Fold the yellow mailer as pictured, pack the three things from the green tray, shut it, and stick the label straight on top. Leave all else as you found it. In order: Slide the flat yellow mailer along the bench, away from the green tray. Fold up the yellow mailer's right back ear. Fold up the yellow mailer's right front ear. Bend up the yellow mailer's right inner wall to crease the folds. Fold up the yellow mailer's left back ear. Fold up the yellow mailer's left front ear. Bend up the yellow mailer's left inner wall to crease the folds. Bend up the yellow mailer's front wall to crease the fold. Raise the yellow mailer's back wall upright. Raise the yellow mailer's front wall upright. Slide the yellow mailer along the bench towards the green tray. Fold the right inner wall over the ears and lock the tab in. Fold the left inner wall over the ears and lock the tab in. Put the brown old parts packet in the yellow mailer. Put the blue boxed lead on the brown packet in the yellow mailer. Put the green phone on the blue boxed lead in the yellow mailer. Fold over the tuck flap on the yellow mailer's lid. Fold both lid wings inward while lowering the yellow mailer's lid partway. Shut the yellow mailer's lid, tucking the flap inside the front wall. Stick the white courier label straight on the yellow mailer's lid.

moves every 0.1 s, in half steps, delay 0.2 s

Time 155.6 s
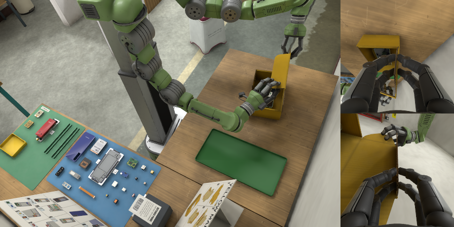C553 R572732444578478558466407512000t519494645i518508646m482506646r482493646e459735451 L602741494483587453594499466000t519505647i518492646m482493647r482506646e538699542

R504512496488502469500 Lt499484492i501524486m501524487r501481490
R500504498
hold
hold
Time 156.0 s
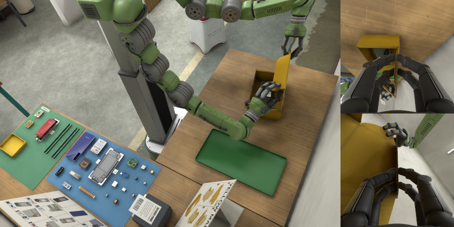C553 R574735443571463560441422521000t518494645i518507646m482507646r482494646e468733446 L602742493483587453594500466000t518505647i518492646m482493647r482506646e538699542

R494494502503498512500t500506497i500487494m500489495r500513494
R492488501508498527500t500499500i500499500m500499500r500501500
R492486503510500533500i500501500m500501500r500499500
R490486503510500531500t500499500i500501500m500501500r500499500
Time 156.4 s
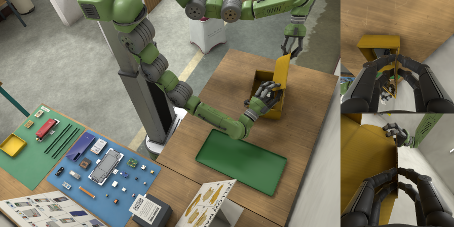C553 R573735443572466560446418519000t518494645i518508646m482507646r482493646e467733447 L602742493483587453594500466000t518505647i518492646m482493647r482506646e538699542

R490486503510500531500t500498500i500501499m500501499r500498499
R488486499512500531500t500497500i500501499m500502499r500498499
R473486486512500531500t500491501i500508499m500509500r500490500
R454486471508498531500t500489501i500511499m500513500r500488501
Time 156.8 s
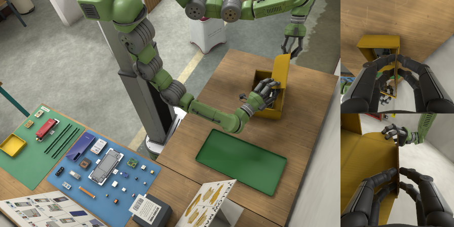C553 R572732444579480558468406511004t518492645i518512647m482510646r482491646e460735451 L602741494483587453594500466000t518505647i518492646m482493647r482506646e538699542

R449484457493494522500i500510499m500510501
R455484449475488508500t500495500i500505499
R469486446458480495500i500500501m500501500
R483486447445476486500i500498501m500499500
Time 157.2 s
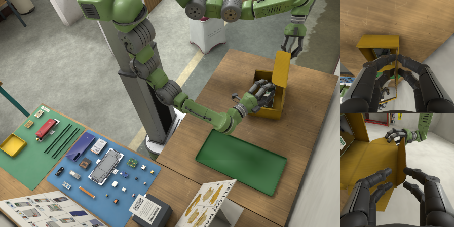C553 R563730437580496559486402512026t518481646i518523646m482521646r482480647e454734452 L602741494483587453594500466000t518505647i518492646m482493647r482507646e538699542

R487486447441474480500
R485486451441474480500
R485486453441474480500
R485484453441474482500
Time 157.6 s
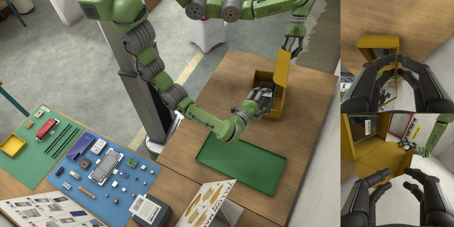C553 R558728424568517571469419549026t518479646i518521647m482521647r482479647e464726436 L602742493483587453594500466000t518505647i518492646m482493647r482507646e538699542

R485486453441474482500
R487486453441474482500
R491488459441472482500
R500492468443470484500
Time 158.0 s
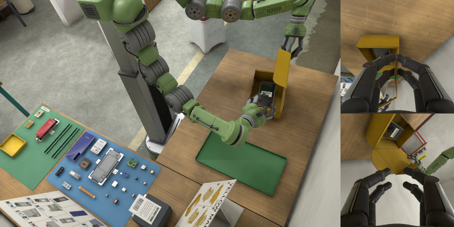C553 R555726414559538572450447569026t518479646i518521647m482521647r482479647e469720428 L602741493483587453594500466000t518505647i518492646m482493647r482507646e538699542

R519500487447466489500
R536508508450460495500
R552514525452456501500
R564516536454454505500
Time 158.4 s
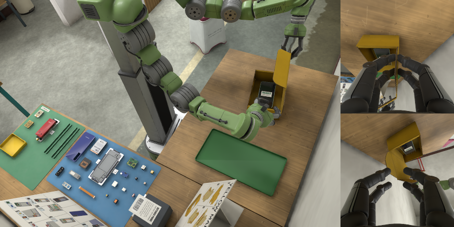C553 R558726408547561564429483568026t518479646i518521647m482521647r482479647e476711423 L602741493483587453594500466000t518505647i518492646m482493647r482507646e538699542

R567518542455452507500
R562518540458456505500
R534508526472474502500
R507500510
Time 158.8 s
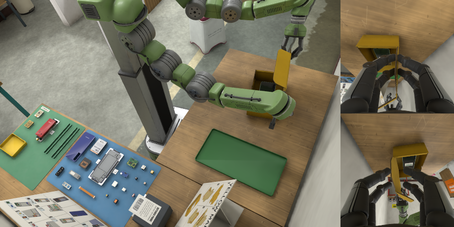C553 R573732416520584550407500537026t518479646i518521647m482521647r482479647e497697427 L602742493483587453594500466000t518505647i518492646m482493647r482507646e538699542

R494498504498500500500
R492498501
hold
hold
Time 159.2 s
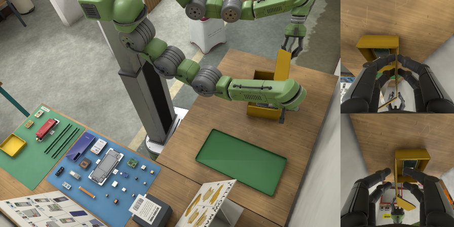C553 R574732417517587547406501533026t518479646i518521647m482521647r482479647e499696428 L602741494483587453594500466000t518505647i518492646m482493647r482507646e538699542

hold
R498498502
R498498502
hold
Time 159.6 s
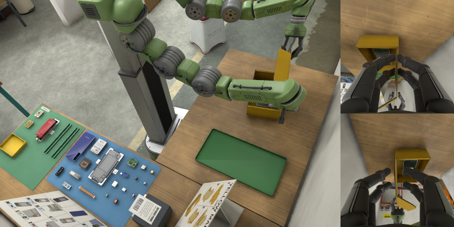C553 R574733417517587547406501533026t518479646i518521647m482521647r482479647e499696428 L602742493483587453594500466000t518505647i518492646m482493647r482507646e538699542

hold
R498502506t500502500i500497500m500497500r500503500
R499508508500502498500t500504500i500494500m500495500r500506500
R499512510t500504500m500495500
R499512510t500504500i500494500m500495500r500506500
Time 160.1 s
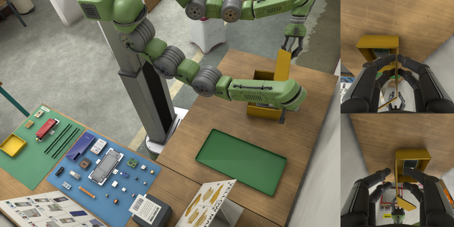C553 R575733417517587547406501533025t518480646i518521647m482520647r482479647e499696428 L602741493483587453594500466000t518505647i518492646m482493647r482507646e538699542

R499510510498500498500t500504500i500494500m500495500r500506500
R499510510t500504500i500494500m500495500r500506500
R499512510500502498500t500504500i500494499m500495500r500506499
R499512508t500504500i500494499m500495500r500506499
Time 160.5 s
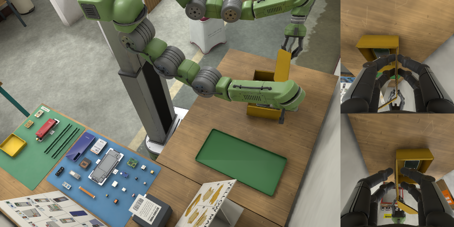C553 R576736419519587546406502534011t518486646i518513647m482513647r482487647e499699430 L602741493483587453594500466000t518505647i518492646m482493647r482507646e538699542

R497512508t500504501i500495500m500495500r500501500
R499510510498500498500t500504500i500496500m500495500
R499512512t500505500i500501500m500496500
R497512510500506498500t500504498i500494497m500495497r500508497 L496498502500496500500
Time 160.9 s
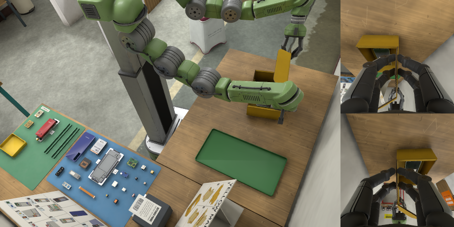C553 R576739420520586546406503535001t518490647i518507647m482508647r482491647e498701430 L602742493483587453594500466000t518505647i518492646m482493647r482507646e538699542

R491508511502524500500t500509495i500485492m500487492r500517492 L488498505498476498500
R481504513502544502500t500514492i500477488m500479488r500523488 L477498509496456496500
R475502516502554500500t500515492i500478488m500478488r500523488 L471498510496446496500
R477502519504556500500i500479489r500521489e473538518 L472496506498444498500e437556510
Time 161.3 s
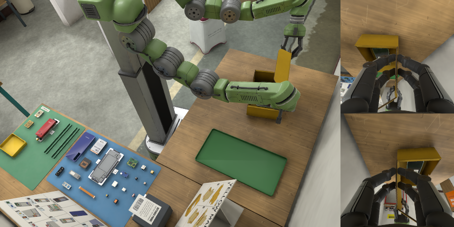C553 R577741422524586544409504542000t518492646i518506646m482507646r482492646e496706433 L601742494487587452596499473000t518505647i518492646m482493647r482507646e535702543

R481500519504554502500 L474498500498444502500
R485500519502556502500 L478498497498446504500
R487502519502556502500i500480489 L478498493498446504500
R489502521502554502500 L479498489500444502500
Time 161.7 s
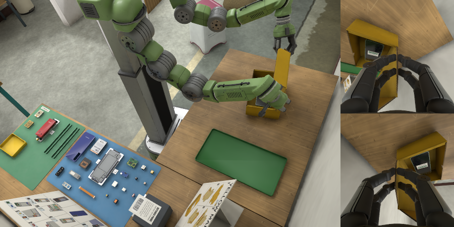C553 R573741425539586532433502575000t518492646i518505645m482507646r482493646e486717440 L596741495510586450599497515000t518505647i518493646m482493647r482507646e520714546

R490502523502554500500 L479498487500444502500
R494502524502556500500 L479498485498444502500
R496502524504556502500 L481498483498444502500
R498502526502554500500 L483500483498446502500
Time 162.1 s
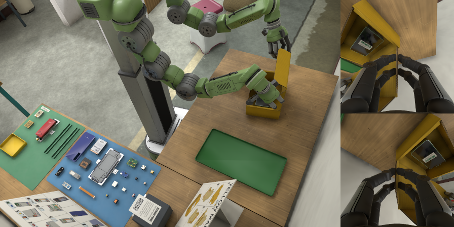C553 R571741429549586514469501595000t518492646i518505645m482507646r482493646e478724448 L592741493528586458584498554000t518505647i518492646m482493647r482507646e509719545

R496504526500554494500 L481502481496446496500
R492508528499552486500 L475504482495446490500
R486514529497548478500 L469510486489450481500
R480522529496542470500 L467518488486456473500
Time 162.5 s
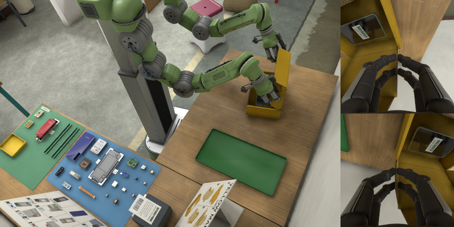C553 R570741433551586494510500599000t518492646i518505645m482507646r482493646e474728456 L589741490544586472555499584000t518505647i518492646m482493647r482507646e502722542

R472532524493530459500 L462526496480470463500
R467538520489518451500 L460534503479484455500
R465546514485508447500 L461540508481494449500
R469550508481502447500 L467544510481498447500
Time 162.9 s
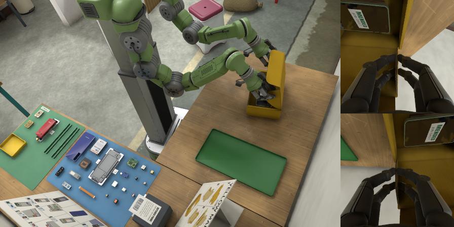C553 R566744439564572474540498592000t518492646i518505645m482506646r482493646e459736464 L583745488567572481525502597000t518505647i518492646m482494647r482507646e488729547

R474550506481500449500e389522509 L473546510483500447500e455516545
R478548505483500453500 L478548507485502451500
R486536507488498467500 L484534503488504467500
Rt500516492i500481490 L492516501
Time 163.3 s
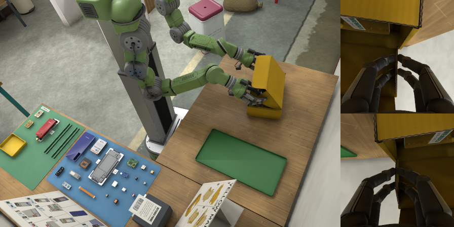C553 R559753441586535463541493591000t518492646i518505645m482507646r482494646e428744468 L576754490591535476523506597000t518505647i518492646m482493647r482507646e468737565

hold
Re500498500 L498500500500500498500e500514500
hold
hold
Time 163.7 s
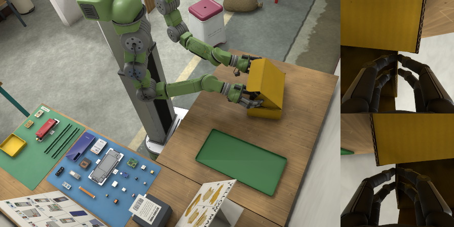C553 R558756442590525463539493592000t518492646i518505645m482506646r482493646e425744468 L575756491593525474525508596000t518505647i518492646m482494647r482507646e467738566

L500500500t501486493i500520489m500520489r500483492
Lt500494497i500509496m500509496r500493497
L498500500t500501500i500499500m500499500r500501500
hold
Lt500501500i500498500m500498500r500501500
Lt500502500i500498500m500498500r500501500
L500500500t500504500i500496500m500496500r500504500
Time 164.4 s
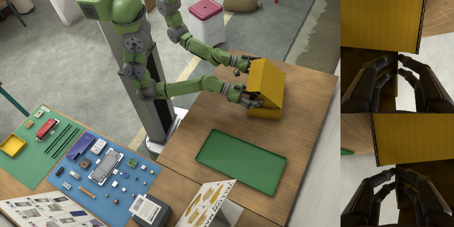C553 R558756442590525463539493592000t518492646i518505646m482506646r482493646e425743468 L575756491594524474525508597001t518507647i518491647m482492647r482509647e467740566

Lt500511499i500490500m500491500r500511500
Lt500517498i500486500m500486499r500517499
Lt500522497i500482500m500483499r500518499
Lt500520498i500481500m500482500r500517500
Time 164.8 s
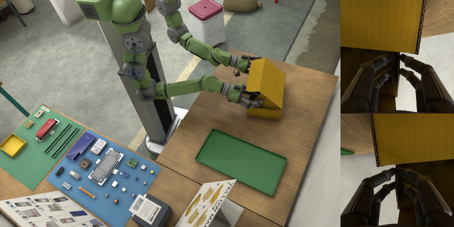C553 R558756442590525463540493592000t518492646i518505646m482506646r482493646e425743468 L575757491593524474525508597012t518514648i518486646m482488647r482514647e467740566

Lt500515500i500481500m500481500r500517500
Lt500512501i500481500m500481500r500518500
Lt500509501i500486500m500485500r500514500
Li500493500r500507500
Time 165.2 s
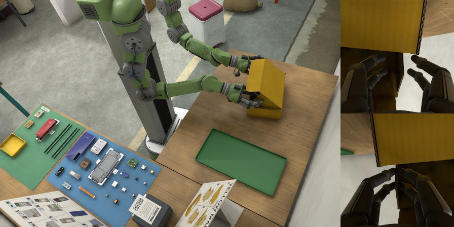C553 R558756442590525463539493592000t518492646i518505646m482506646r482493646e425743468 L575757490593524474525508596058t518539645i518465647m482467647r482535646e467740566

Li500498500
L498498502
L478494507
L451488511500498500500
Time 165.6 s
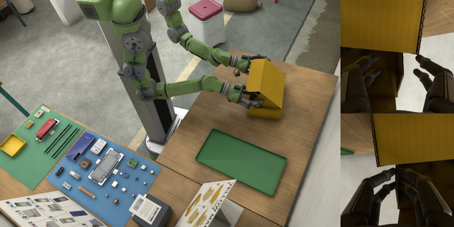C553 R558756442590525463539493592000t518492646i518505646m482506646r482493646e425743468 L575757490593524474525508596079t518547646i518452647m482453647r482547647e467740566

L435484520506498504500
L426482527513502511500
L422480535527506524500
L417478541540512535500
